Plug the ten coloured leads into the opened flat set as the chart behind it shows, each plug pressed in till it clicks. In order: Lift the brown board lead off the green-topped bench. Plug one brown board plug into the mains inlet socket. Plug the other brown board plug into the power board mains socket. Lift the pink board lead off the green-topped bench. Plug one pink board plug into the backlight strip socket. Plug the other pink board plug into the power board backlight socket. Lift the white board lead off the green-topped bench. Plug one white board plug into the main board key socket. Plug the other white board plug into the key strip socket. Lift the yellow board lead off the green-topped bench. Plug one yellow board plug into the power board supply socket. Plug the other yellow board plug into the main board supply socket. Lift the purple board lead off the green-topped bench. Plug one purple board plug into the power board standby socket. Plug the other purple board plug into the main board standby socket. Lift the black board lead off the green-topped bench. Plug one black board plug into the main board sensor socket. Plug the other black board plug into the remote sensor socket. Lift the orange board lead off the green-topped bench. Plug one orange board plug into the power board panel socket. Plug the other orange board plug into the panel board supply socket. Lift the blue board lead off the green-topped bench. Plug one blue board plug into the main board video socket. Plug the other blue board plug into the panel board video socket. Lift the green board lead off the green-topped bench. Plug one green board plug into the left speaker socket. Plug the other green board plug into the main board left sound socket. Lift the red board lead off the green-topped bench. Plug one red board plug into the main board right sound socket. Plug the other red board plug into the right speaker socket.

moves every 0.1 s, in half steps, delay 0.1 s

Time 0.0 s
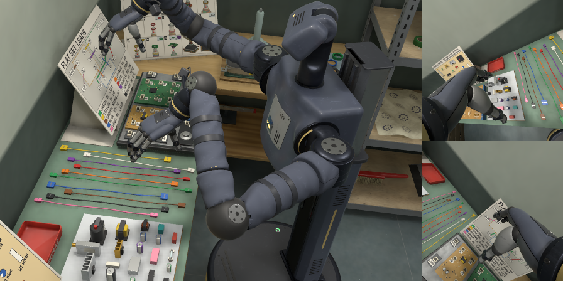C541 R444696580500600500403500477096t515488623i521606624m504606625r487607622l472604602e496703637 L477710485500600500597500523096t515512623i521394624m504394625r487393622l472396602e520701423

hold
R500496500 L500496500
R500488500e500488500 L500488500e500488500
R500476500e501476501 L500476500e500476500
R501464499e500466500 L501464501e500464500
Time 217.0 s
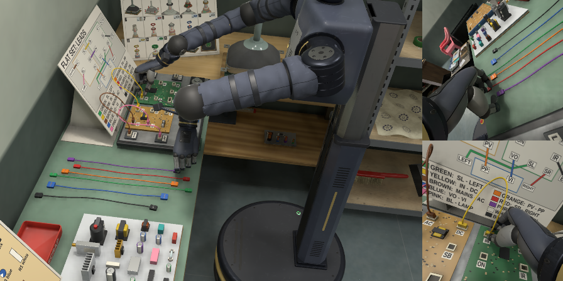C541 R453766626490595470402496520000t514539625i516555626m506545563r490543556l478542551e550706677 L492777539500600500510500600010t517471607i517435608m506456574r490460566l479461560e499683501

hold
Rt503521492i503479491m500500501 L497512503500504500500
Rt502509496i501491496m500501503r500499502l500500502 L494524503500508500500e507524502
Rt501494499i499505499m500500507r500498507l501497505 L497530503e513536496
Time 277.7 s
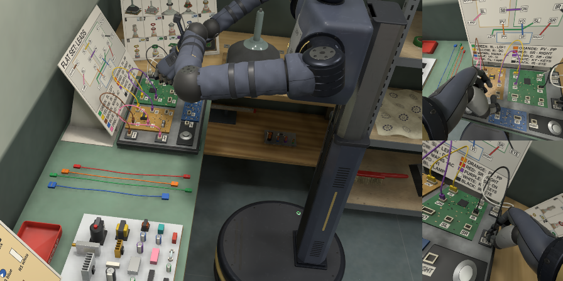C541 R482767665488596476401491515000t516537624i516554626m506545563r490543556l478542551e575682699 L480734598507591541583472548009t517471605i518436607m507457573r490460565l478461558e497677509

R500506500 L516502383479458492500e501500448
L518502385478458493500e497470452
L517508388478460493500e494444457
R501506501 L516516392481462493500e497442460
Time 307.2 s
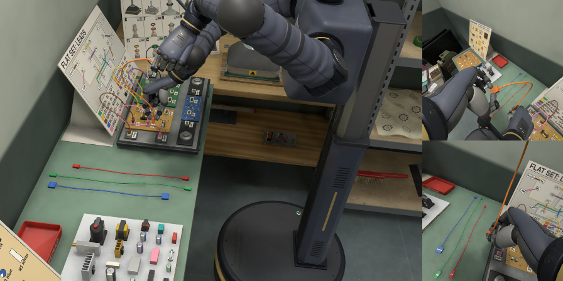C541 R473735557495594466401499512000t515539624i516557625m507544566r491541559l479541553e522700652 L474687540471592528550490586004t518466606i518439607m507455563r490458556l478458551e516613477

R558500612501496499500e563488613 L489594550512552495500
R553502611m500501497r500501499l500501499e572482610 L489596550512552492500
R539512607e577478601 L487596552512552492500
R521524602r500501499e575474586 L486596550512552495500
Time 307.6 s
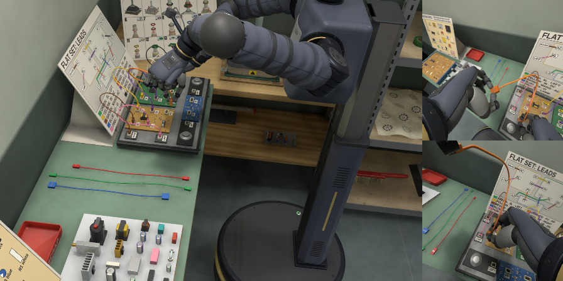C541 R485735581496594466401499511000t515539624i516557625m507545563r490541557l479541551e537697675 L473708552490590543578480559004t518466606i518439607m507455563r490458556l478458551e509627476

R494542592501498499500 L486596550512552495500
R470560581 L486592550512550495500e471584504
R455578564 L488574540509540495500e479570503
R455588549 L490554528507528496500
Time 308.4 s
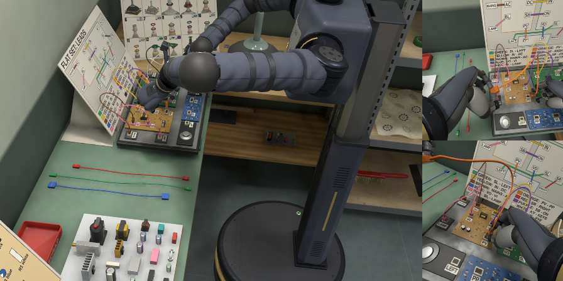C541 R477761605497594467400500510000t515539624i516557625m507545562r490542556l478541551e550698683 L470734567519584550595471513004t518466606i518439607m507455563r490458556l478458551e501646478

R499504499
hold
R500500500 L500500500500502500500
hold
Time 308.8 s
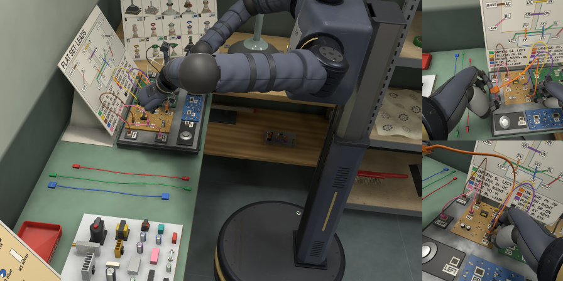C541 R477762605497594467400500510000t515539624i516557625m507545562r490542556l478541551e550699683 L470734567519584551595471513004t518466606i518439607m507455563r490458556l478458551e502646478

hold
hold
R501506499500506503500
R503510497501510504500
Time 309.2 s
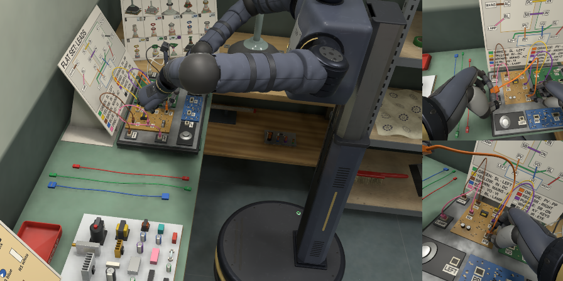C541 R477763605495594467401499512000t515539624i516557625m507545562r490542556l478541551e550700682 L470734567519584550595471512004t518466606i518439607m507455563r490458556l478458551e502646478

R503510497501508504500
R500508500
R501510501
R501510501
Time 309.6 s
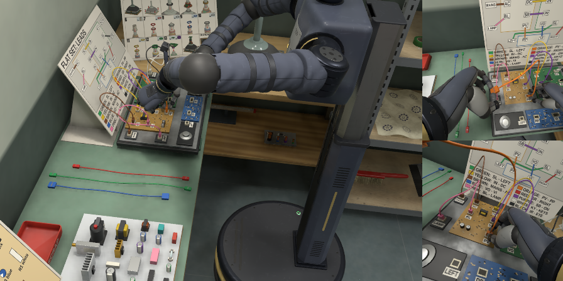C541 R477765605492594468401497515000t515539624i516557625m507545562r490542556l478541551e551702681 L470734567519584550595471512004t518466606i518439607m507455563r490458556l478458551e502646478

hold
R500506500
hold
hold
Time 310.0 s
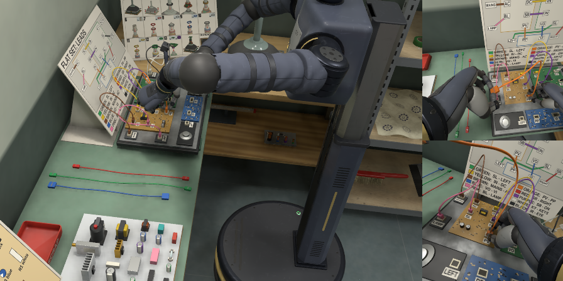C541 R477765605492594468401497515000t515539624i516557625m507545562r490542556l478541551e551702681 L470734567519584550595471512004t518466606i518439607m507455563r490458556l478458551e502646478

L499500501
R501506501t502513496i502487496m500500501r500501500
R501510501t502519492i503481492e497496500
R501514501t502520492i503480492
R501516501
R504520502
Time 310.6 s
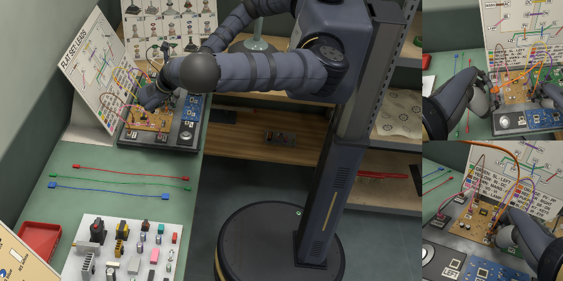C541 R477766605492594467401496515000t515540624i516557625m507545563r490543556l478541551e551702681 L470734567519584550595471512004t518466606i518439607m507455563r490458556l478458551e501646478

R503522503
hold
R503510500
R503506500
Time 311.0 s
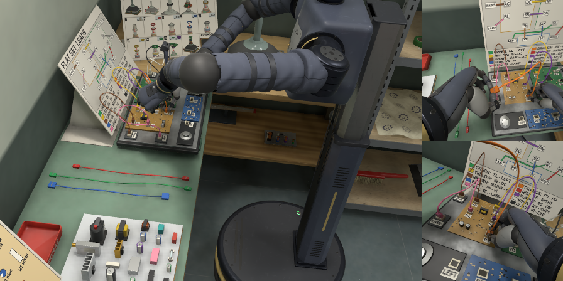C541 R477767605491594467401496515000t515540624i516557625m507545563r490543556l478541551e551702681 L470734567519584550595471512004t518466606i518439607m507455563r490458556l478458551e501646478

hold
hold
R503506500
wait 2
L500500500
Rt502512495i502486494m500500502r500499501l500500501
Rt501499499i500499498m500499504r500498504l500499503
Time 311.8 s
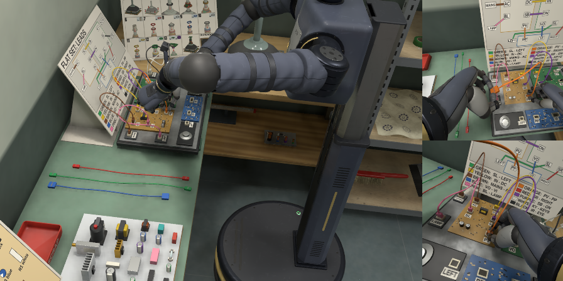C541 R477767605492594468401497515000t515540624i516557625m507545564r490543557l478541551e551702681 L470734567519584550595471512004t518466606i518439607m507455563r490458556l478458551e501646478

Rt500490501i499507500m500499506r500498508l500499505
Rt500488501i499508501m499499508l500499504
Rt500490501i499508501
Rt500496500i500503500m500499504r500500502l500500502
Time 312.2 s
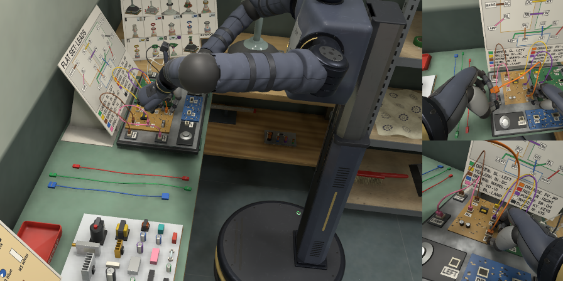C541 R478768605492594468401497515011t515529624i515565626m506544572r490541564l478540556e551703681 L470734567519584550595471512004t518466606i518439607m507455563r490458556l478458551e501646478

Rm500500502
R499498501m500500501l500500502
R500488506
R501476513499502499500l501499502 L500500500500498500500
R505458520496506493500 L503498503498494504500
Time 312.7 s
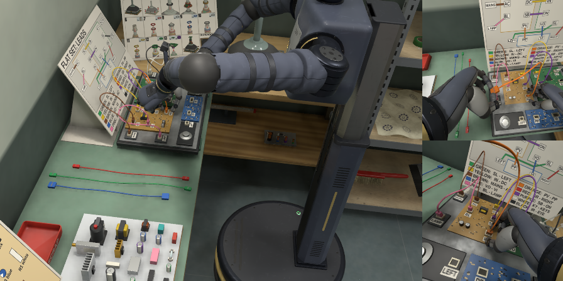C541 R478766606492594468401497515012t515528624i515565625m506544574r490541566l478540559e552701682 L470734567519584551595471512004t518466606i518439607m506455563r490458556l478458551e501646478

R506444527491514484500 L504496504497488508500
R510432532483526472500 L507494507496478514500
R513424529478532463500 L508492512496470517500
R510424518477534459500e486454515 L509492516495464521500
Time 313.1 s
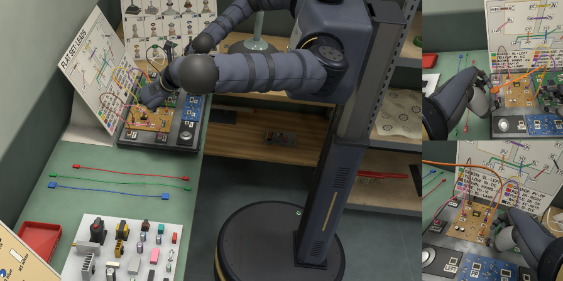C541 R480753612501591459405514529012t515528624i515565625m506544574r490540566l479539560e552692688 L471733568506586550594479525004t518466606i518439607m507455563r490458556l478458551e500649481

R504430502478536458500 L509490516494464524500
R497436479478536458500 L508492515496470520500
R490442456477536459500 L505494509498478515500
R485446438477536459500 L504498504498486510500
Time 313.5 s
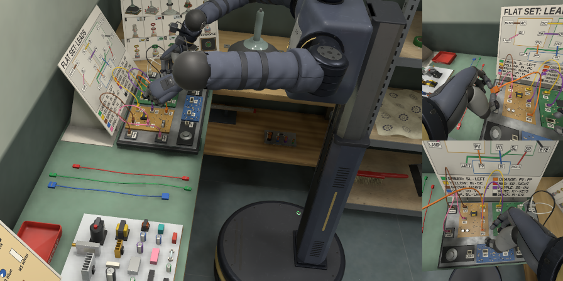C541 R481738609514580442425547547012t515528624i515565625m506544574r490540566l479539560e545688685 L471731571482587546588494547004t518466606i518439607m507455563r490458556l478458551e497652491

R484448428478536458500 L501500501498492504500
R483452424477534459500 L500500500499496501500
R483458421479534462500e441500446
R485478420483526469500
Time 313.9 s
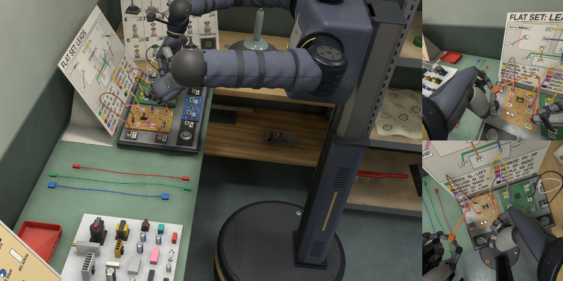C541 R477727593518563425458574552012t515528624i515565625m506544574r490540566l479539560e531689674 L471731572476587544585497552004t518466606i518439607m507455563r490458556l478458551e496653494

R483496418487518479500
R477508435493510490500
R474510456
R480508478
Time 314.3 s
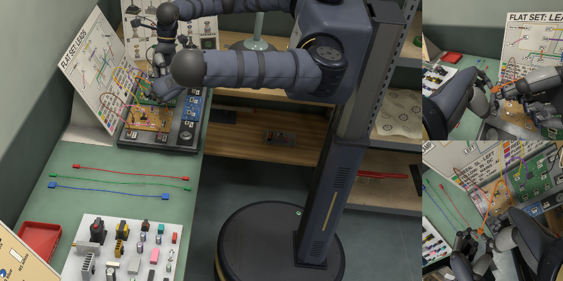C541 R473726578517555418474582551012t515528624i515565625m506544574r490540566l479539560e523691663 L471731572476587544585497552004t518466606i518439607m507455563r490458556l478458551e496653494

R489504491
R496500498
hold
R500500500
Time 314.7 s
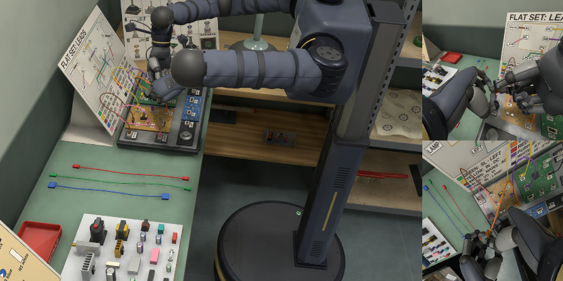C541 R470726575517555418474582551012t515528624i515565625m506544574r490540566l479539560e522691661 L471731572476587544585497552004t518466606i518439607m507455563r490458556l478458551e496653494

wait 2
R500502500497500497500
R500504500493500495500
R499506499490500495500
R497506500488498492500
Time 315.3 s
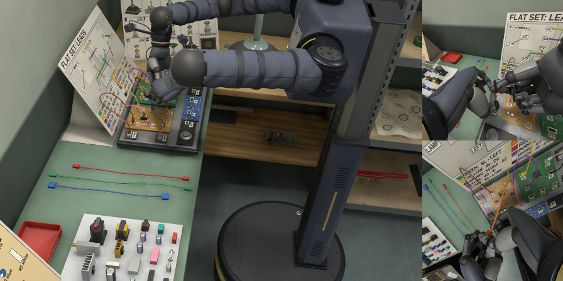C541 R470727575518552417476584548012t515528624i515565625m506544574r490540566l479539560e523693661 L471731572476587544585497552004t518466606i518439607m507455563r490458556l478458551e496653493

R497506500488498492500
R500506500490500495500
R501504499495500497500
hold
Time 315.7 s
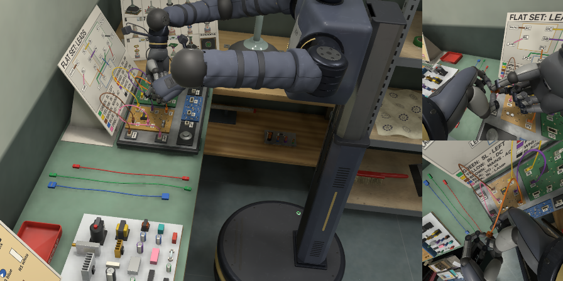C541 R470728575521545413480589541012t515528624i515565625m506544574r490540566l479539560e524694661 L471731572476587544585497552004t518466606i518439607m507455563r490458556l478458551e496653493

R500500500499500499500
R500500500
hold
hold
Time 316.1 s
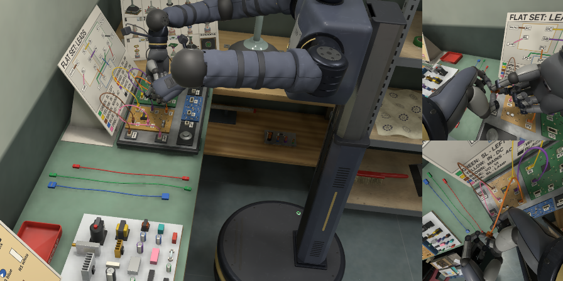C541 R470728575521544413480590540012t515528624i515565625m506544574r490540566l479539560e524695661 L471731572476587544585497552004t518466606i518439607m507455563r490458556l478458551e496653493

Rt500504500i500496500
hold
Rt500504500i500496500
Rt500504500i500496500
Rt500504500i500496500
